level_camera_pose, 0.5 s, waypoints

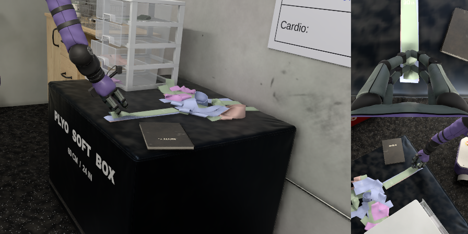R -164 427 1271, 49 80 36, 58 0 -81, 0, tips 18 -2 147, 18 7 148, -18 9 146, -18 -6 146. Camera 1068, 3 33 94, 100 -10 0
R459607568549580536558500419000t500500500i500500500m500500500r500500500

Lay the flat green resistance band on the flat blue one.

R458608567549580535558500419000t500534475i500452458m500456466r500544465
